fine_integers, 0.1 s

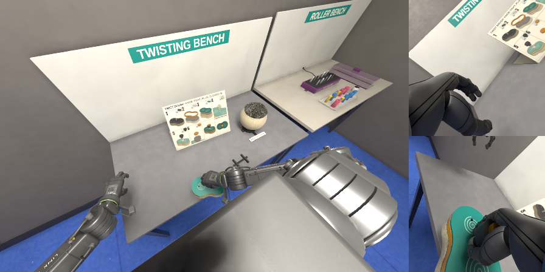R 286 -173 123, 0 0 -100, 84 54 0, 21, tips 13 30 102, 18 66 106, 3 63 104, -11 67 102, -23 70 92. L 469 149 191, 43 -7 -90, -84 32 -43, 41, tips 12 -12 104, 20 -66 106, 5 -67 105, -8 -34 55, -18 -33 50. Base. Head -31 52. Camera 116 -39 790, 53 -32 -79, -52 -85 0
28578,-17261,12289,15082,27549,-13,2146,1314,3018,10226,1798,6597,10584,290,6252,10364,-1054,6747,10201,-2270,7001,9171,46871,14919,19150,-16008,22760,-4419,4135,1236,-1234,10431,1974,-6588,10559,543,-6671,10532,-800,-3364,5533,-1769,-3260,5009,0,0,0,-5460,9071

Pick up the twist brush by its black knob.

28616,-17217,12359,15076,27543,-20,644,1415,6018,8726,1780,5877,10563,394,5333,10139,-1054,6483,10202,-2269,7005,9169,46892,14968,19123,-16011,22762,-4423,4154,1232,-1232,10426,1972,-6605,10560,491,-6685,10516,-802,-3368,5545,-1724,-3268,4947,-2,-195,0,-5449,9070
